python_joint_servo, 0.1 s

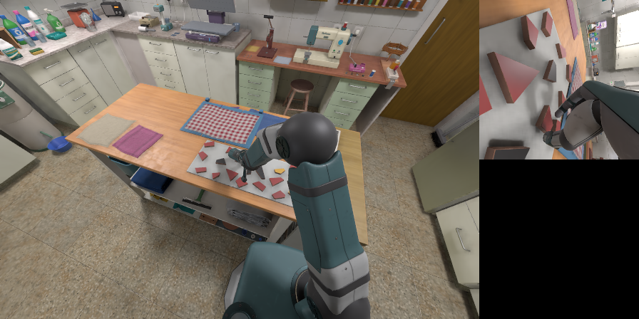R joints -40 39 115 -24 -46, 516 371 35, 54 -11 -83, 24 97 3, 18, tips 15 24 125, 15 69 126, 7 43 74. Torso joints 670. Base. Head 19 53. Camera 10 198 733, 57 20 -80, 33 -94 0
arm.servo_j([-0.707, 0.676, 2.008, -0.412, -0.811])
arm.gripper.move(0.018)
arm.move_thumb(0.015, 0.024, 0.125)
arm.move_index(0.015, 0.069, 0.126)
arm.move_middle(0.007, 0.043, 0.074)
torso.move(0.670)
base.move(0.000, 0.000, 0.000)
head.move(0.337, 0.926)

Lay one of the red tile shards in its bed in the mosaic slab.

arm.servo_j([-0.706, 0.704, 1.986, -0.400, -0.777])
arm.gripper.move(0.009)
arm.move_thumb(0.015, 0.030, 0.125)
arm.move_index(0.015, 0.063, 0.126)
arm.move_middle(0.006, 0.044, 0.074)
